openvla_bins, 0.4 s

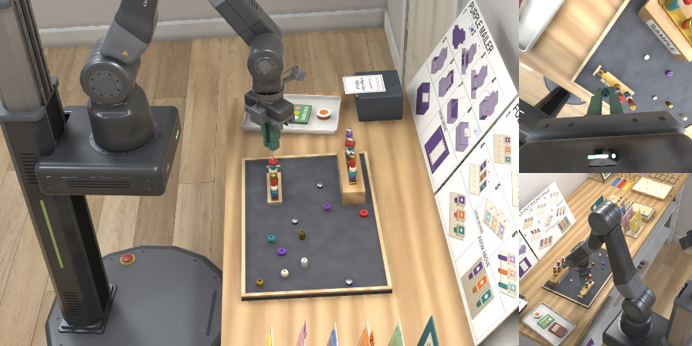R 27 -69 1855, 6 77 64, 70 42 -57, 12. Camera 1244, -6 -77 -64

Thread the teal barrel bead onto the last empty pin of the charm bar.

131 159 154 128 128 128 0
